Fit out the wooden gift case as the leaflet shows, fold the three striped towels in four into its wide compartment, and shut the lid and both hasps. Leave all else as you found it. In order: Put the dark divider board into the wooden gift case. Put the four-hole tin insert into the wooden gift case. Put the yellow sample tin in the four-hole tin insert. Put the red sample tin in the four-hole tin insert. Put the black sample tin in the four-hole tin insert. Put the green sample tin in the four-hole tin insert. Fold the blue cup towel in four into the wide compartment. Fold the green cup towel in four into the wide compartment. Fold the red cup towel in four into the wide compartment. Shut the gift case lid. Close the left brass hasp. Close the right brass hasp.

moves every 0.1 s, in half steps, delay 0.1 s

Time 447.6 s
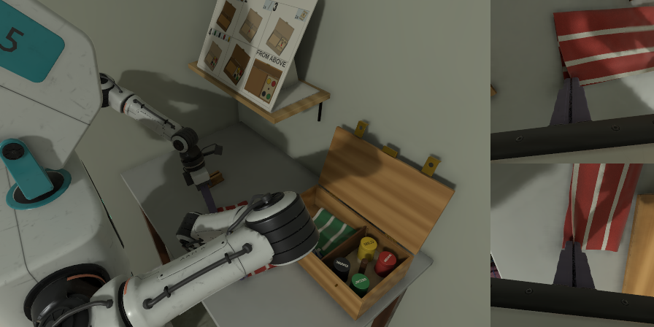C539 R488700375534593515586463536002e509590327 L463700432522595478535471411002e385606474

R500500500
hold
hold
hold
hold
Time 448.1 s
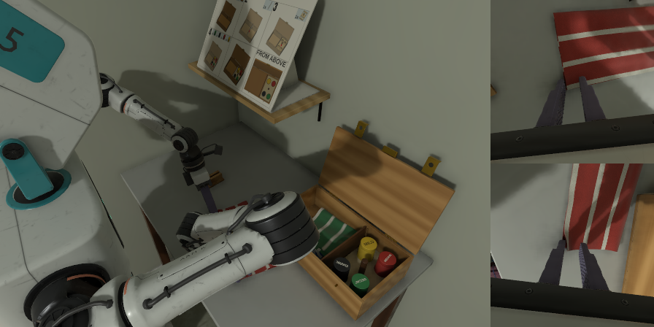C539 R488700375534593515586463536026e509590327 L463700432522595478535471411026e385606474

hold
R500494500500500500504 L500494500500500500504
R498486500500502502500 L498486500
R496476500500506504500 L498476500e498482498
R496470500500510506516 L498470500502500500520
R500466502501514508500 L498468496504498500500
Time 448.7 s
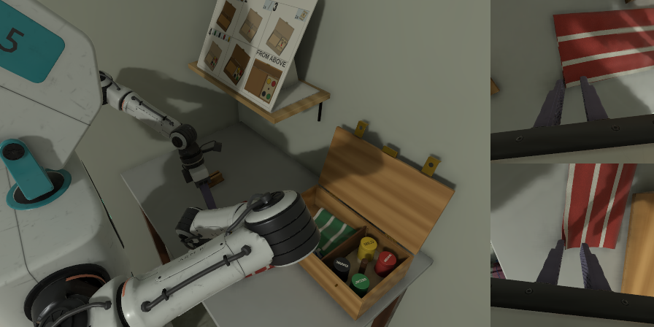C539 R487696375533593514587464533040e508588325 L463696432523595479535472411040e384604474

R505468508501520510500e499478482 L500472494506498500500
R509476513503524510500e499486488 L501478490508500499500
R513482517503528512500e501496490 L505486488510500499500
R517486521501530512500 L505490486510498499500
R518488523501530512500 L507492484512498497500
